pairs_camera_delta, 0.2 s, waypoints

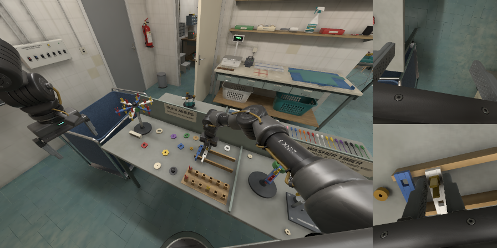R 144 168 861, 0 72 69, 90 29 -31, 24. L -391 68 448, 0 73 68, -51 59 -63, 110. Base. Camera 1626, 0 -73 -69

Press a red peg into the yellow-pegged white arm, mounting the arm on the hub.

R: position x=+0 y=-21 z=-21 rotation rx=-0.1 ry=+0.3 rz=+0.5 | L: position x=+0 y=+0 z=+0 rotation rx=-0.1 ry=-0.1 rz=-0.2 | base forward=+0 left=+0 turn_left=+0.0
